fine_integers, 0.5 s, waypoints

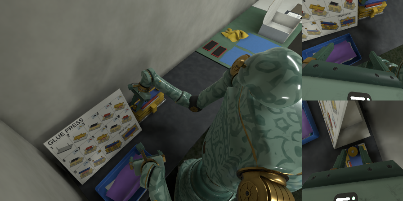R 540 -206 112, 32 39 -87, 78 -63 1, 40. L 400 109 214, 27 -57 -78, -90 -44 1, 110. Base. Camera 315 383 992, 13 -59 -80, -98 -21 0
54033,-20591,11212,-25593,-12310,-6881,4006,40039,10938,21362,22652,-14065,7887,10999,0,0,0

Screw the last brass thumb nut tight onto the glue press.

54143,-20577,11181,-21430,-17420,-5761,4006,40033,10949,21343,22653,-14064,7880,10999,-1,-1,0
